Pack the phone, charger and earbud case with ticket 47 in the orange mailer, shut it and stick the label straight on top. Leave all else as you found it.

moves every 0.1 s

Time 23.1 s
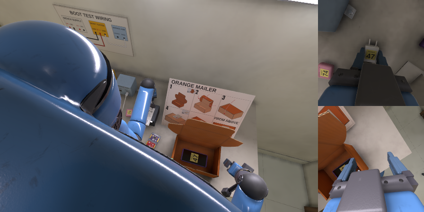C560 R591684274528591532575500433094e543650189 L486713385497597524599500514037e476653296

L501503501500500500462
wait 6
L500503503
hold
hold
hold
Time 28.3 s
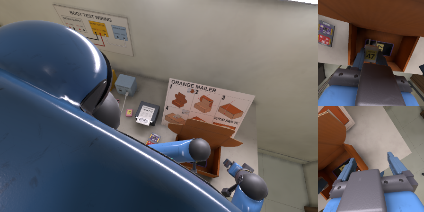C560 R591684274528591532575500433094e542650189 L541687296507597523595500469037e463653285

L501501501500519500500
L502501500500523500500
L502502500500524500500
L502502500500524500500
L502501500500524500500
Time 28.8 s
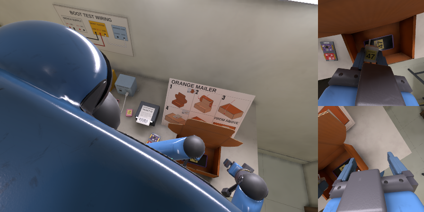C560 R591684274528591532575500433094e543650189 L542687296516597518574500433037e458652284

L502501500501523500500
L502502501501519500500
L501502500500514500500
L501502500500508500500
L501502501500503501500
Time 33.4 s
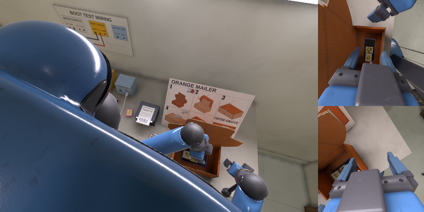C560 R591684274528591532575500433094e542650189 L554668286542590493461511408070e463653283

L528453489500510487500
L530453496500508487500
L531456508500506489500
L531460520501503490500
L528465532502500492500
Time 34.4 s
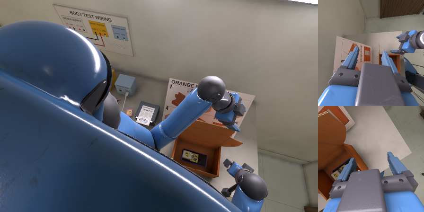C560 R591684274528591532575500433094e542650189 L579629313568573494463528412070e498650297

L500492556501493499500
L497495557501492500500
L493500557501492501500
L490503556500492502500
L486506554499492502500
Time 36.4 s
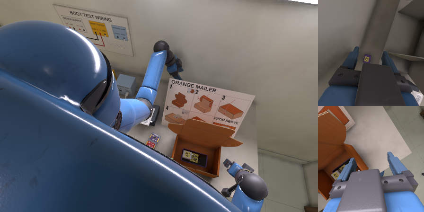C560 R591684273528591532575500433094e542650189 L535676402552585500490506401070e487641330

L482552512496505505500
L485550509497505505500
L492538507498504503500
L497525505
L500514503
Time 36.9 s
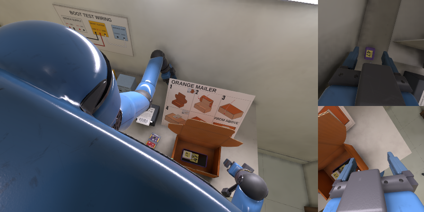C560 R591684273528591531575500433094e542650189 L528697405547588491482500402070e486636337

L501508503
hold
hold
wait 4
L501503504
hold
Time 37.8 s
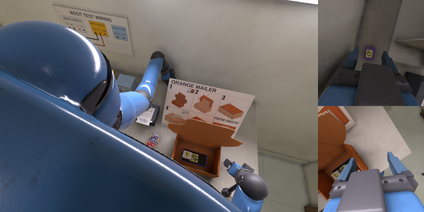C560 R591684273528591532575500433094e542650189 L528699405546588492482500402070e486636337

hold
L502504504
hold
L501504504
L500510504
L500518504
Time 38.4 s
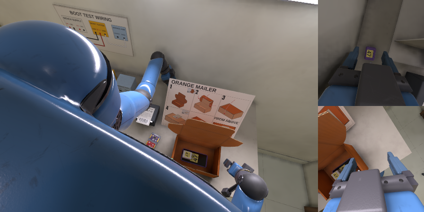C560 R591684274528591532575500433094e542650189 L528700405546588492482500402070e486636337

L500527504
L500533505
L500529505
L500521505501500501500
L501513505
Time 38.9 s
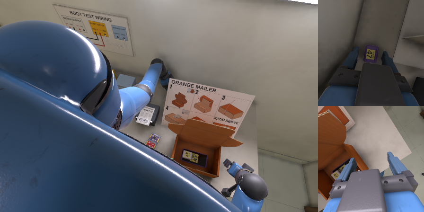C560 R591684273528591531575500433094e542650189 L527712405546588492482500402070e487633341

hold
hold
L502505505500500500460
L502505505500500500460
L502505505500500500460
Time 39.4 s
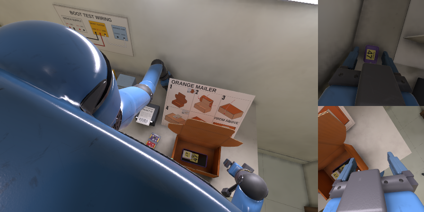C560 R591684273528591532575500433094e542650189 L527713405546589492482501402070e487633341

hold
hold
hold
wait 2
L501505505499500500460
L501505505499500500460
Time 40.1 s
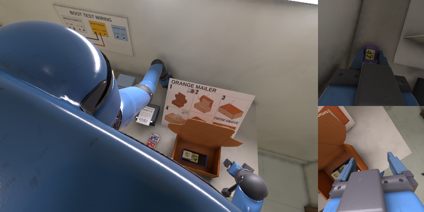C560 R591684273528591532575500433094e542650189 L527713405546589492482500402041e487633342

L502505506500500500490
L502505505500500499490
L502505505500500499490
hold
hold
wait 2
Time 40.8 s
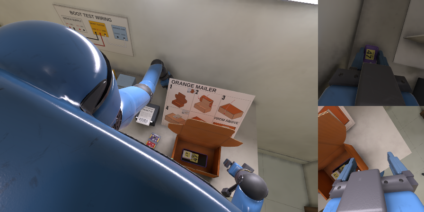C560 R591684273528591532575500433094e542650189 L527713405546588492482501402041e487633342

L502497505
L502488504
L501474503
L499463500
L496456496499500500500
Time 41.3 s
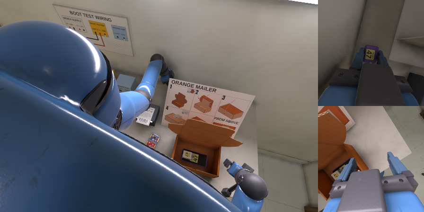C560 R591684273528591531575500433094e542650189 L527700405546588493482501402041e486637336

L492456492
L488460487
L485466484
L488478487
L492489492
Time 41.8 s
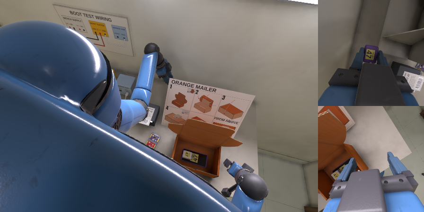C560 R591684274528591532575500433094e543650189 L520679397546588492482501402041e482642328

L496496497
L499499501
hold
hold
hold
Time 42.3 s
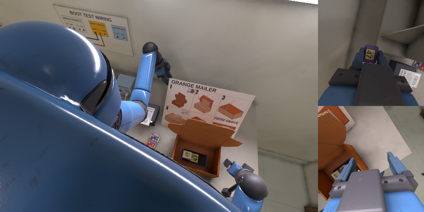C560 R591684273528591531575500433094e542650189 L519677396546588492482500402041e482643327

B499499502
B494495507
B487490514
B481485521
B475480528
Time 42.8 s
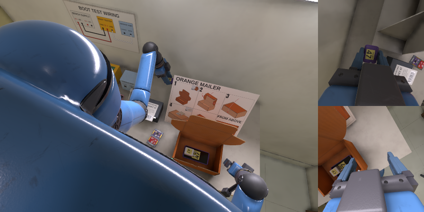C560 R591684273528591531575500433094e542650189 L519678395546588491482500402041e483643328

B470475534
B466471539
B465469544
B464466547
B460466547
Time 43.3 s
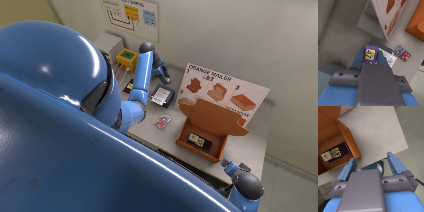C560 R583684274527591532575501433094e533648190 L511677396545589492482500402041e472642331

B459468547
B459469548
B460468544
B462468540
B466470536
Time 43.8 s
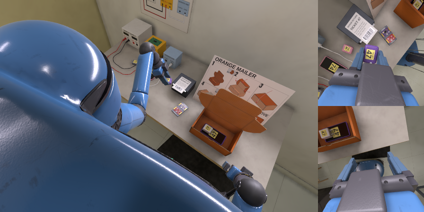C561 R586683269528590532575500433094e536647184 L514676392546588492482501402041e477643325

B473476531
B479482525
B485489519
B491494512
hold
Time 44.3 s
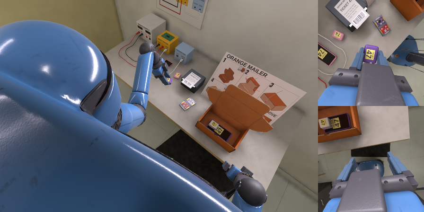C561 R587683268528591531575500433094e537647178 L514677390547588491482500402041e476643318

hold
hold
hold
hold
hold
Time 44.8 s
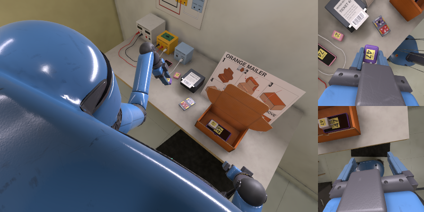C561 R586683268528591531575500433094e536647179 L514677391546588491482500402041e475643318

hold
hold
hold
hold
R505496505501496500460 L507501495500501500500
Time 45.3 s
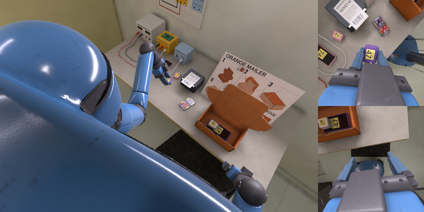C561 R586683268528591532575500434094e536647179 L514677391546588492482500402041e475643319

R511491511502490500460 L515502487500503500500
R519486517504483500460 L526502477500505500500
R526482523506477500500 L537502469500507500500
R529480525506475500500 L543504464500508500500
R529479526506475500460 L544505464500509499500
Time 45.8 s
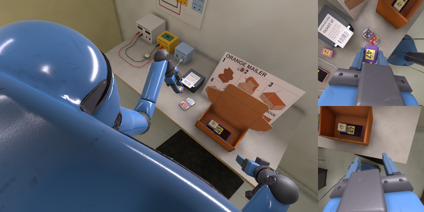C561 R599674280512587548594505467058e539651195 L532679375544589487470500404041e480646311

R529479526506475500471 L543504464499509499500
R528478526506474500500 L542503464499508500500
R527478525506474500500 L542504463500508500500
R528479524506475500500 L542504463500509499500
R528482523506475500500 L543504463500509499500
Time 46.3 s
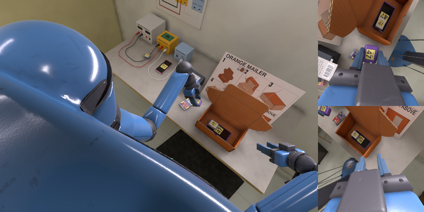C561 R615662294485581557598506517037e562651217 L556681355542588479455500411041e486647304

R528485523506474500500 L543504464500508500500
R528490524506474500500 L543504464500508500500
R529494524506475500500 L542504464499508499500
R529500523506475500500 L542503464499508499500
R527504522506476500500 L542503464500508499500
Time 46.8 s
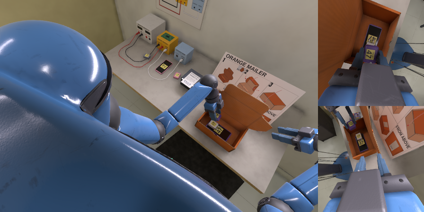C561 R630659307457574552578502562037e589639233 L580684335538588472441500419041e495646301

R521505517505482500500 L542503465500508500500
R514505510503488500500 L539503467500508500500
R506503504 L528502476500506499500
R501501501500499499500 L517501485500503499500
L508499493
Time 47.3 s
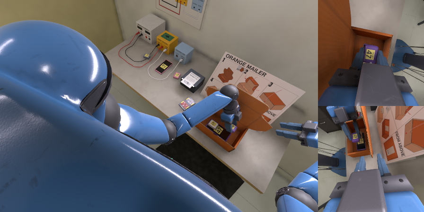C561 R636661311449572547567500574037e599630240 L596685321535588469433500426041e506642300

L502499498500501500500
L500500500
hold
hold
hold
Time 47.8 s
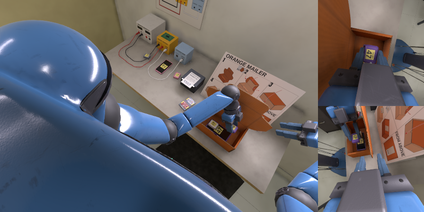C561 R636661311449572547567499574037e599630240 L596686321535588468433500426041e506642300

hold
hold
R499498500 L499499499
R498497499 L499497499
L499497499
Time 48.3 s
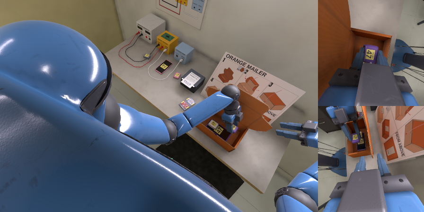C561 R635660311449572547567499574037e599630240 L596685321535588468433500426041e506642300

R499499499 L499499499
hold
hold
L500501500
L500506500
L500513500
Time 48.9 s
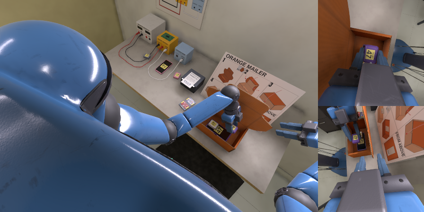C561 R635660311449572547567499574037e599630240 L596686320535588468433500426041e506642300

L500525500
L500535501
L500538501
L501534501
L500525500
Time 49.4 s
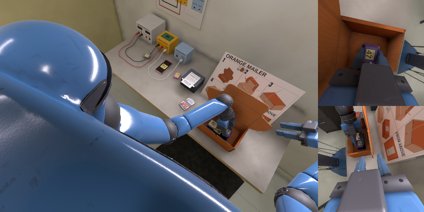C561 R635660311449572547567499574037e599630240 L596702321534588468433499426041e507641301

L500515500500500499514
L500507500
hold
hold
hold
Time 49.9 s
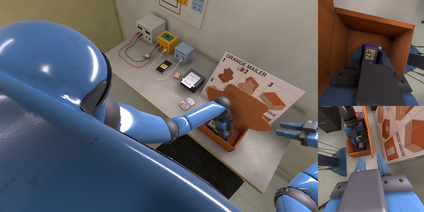C561 R635660311449572547567499574037e599630240 L596708321535588468432500426055e507641301

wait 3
L500500499
hold
L500500500
hold
hold
L500491500
L500480500
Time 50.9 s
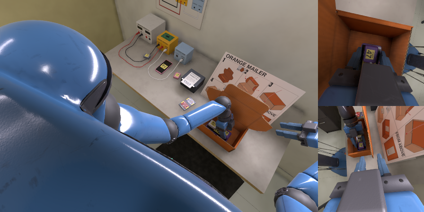C561 R635660311449572547567499574037e599630240 L596707321535588468433500426055e507641301

L499466499501500500500
L499455499502500500500
L497449498505499500500
L495447498508499500531
L494446497511498500500
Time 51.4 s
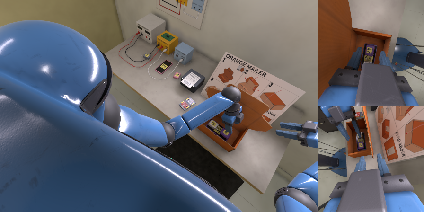C561 R635660311449572547567499574037e599630240 L595682320536590476434506426055e504643298

L492447497513497500500
L491447497516497499500
L492447501520497499500
L496448510522496499500
L501449520523495499500
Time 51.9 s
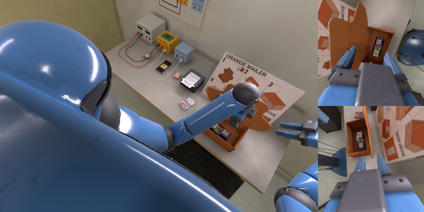C561 R635660311449572547567499574037e599630240 L592650323539591513440536429086e506643293

L508455530523495499500
L512462536521496499500
L511475530515497500500
L508486519509498500500
L504494510505500500500
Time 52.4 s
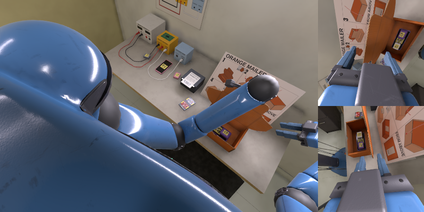C561 R635660311449572547567499574037e599630240 L596636337538583540444555438086e515638294

L501496504503500499500
hold
hold
L500500500
hold
R499501501 L501501501
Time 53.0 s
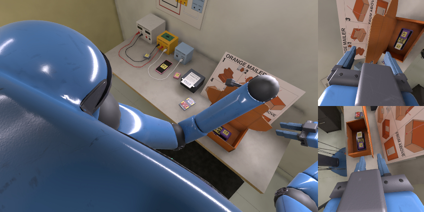C561 R635660311449572547567499574037e599630240 L596635338538582542444557439086e515638294

R496507504498500498500 L502509503498500502500
R491514509496500495500 L504518506496500504500
R487522514493500492500 L507529509494500505500
R484528517492500491500 L508536510494500506500
R487525514493500492500 L504531506496500504500
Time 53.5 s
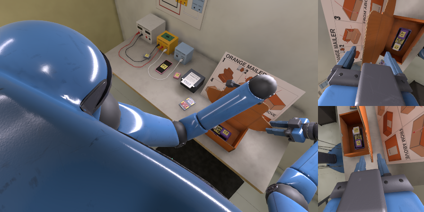C561 R630670317457581540567499574037e594632243 L599648341532588535440547435086e517637297

R492518508495500495500 L500521501498500501500
R496509503498500497500 L499510498
hold
hold
R500499499500501500464 L500500500500500500460
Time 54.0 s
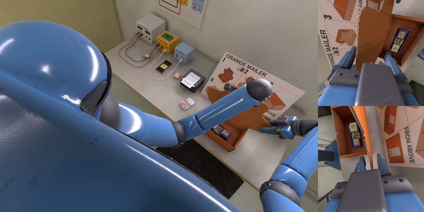C561 R628675319461585536567499574037e591633245 L600653341531589534440546434086e515638297

L500500500500500500460
L499500500500500500460
hold
L500499500500500500460
L500500500500500500460
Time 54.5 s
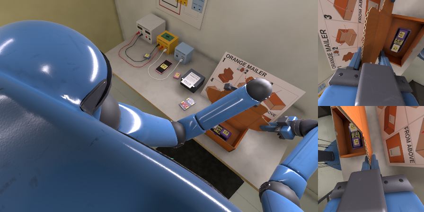C561 R627675319462585536567499574006e591633244 L600653341531589534440546434046e515638297

L500501500500500500460
L499501500500500500460
L499501499
R501499501499500501500
hold
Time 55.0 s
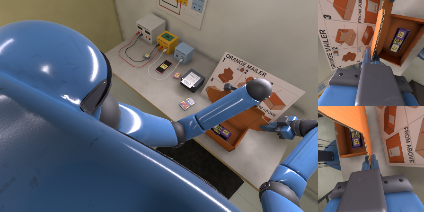C561 R628675319462585536567499574006e591633244 L599653341531589533440545434007e515638297

hold
hold
L499501499506500495500
L499502499512500489500
L498503498516500486500
